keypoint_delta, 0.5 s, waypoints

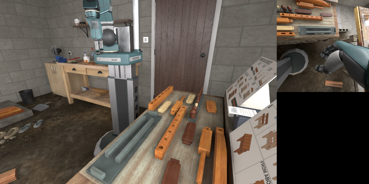R -196 25 723, -13 80 58, 17 60 -78, 37, tips 15 21 124, 21 73 126, 4 73 125. Base. Camera 1199, -1 34 94, 100 2 0

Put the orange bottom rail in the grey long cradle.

R500500499500497505501503498t500500500i500500500m500500500 B426503449
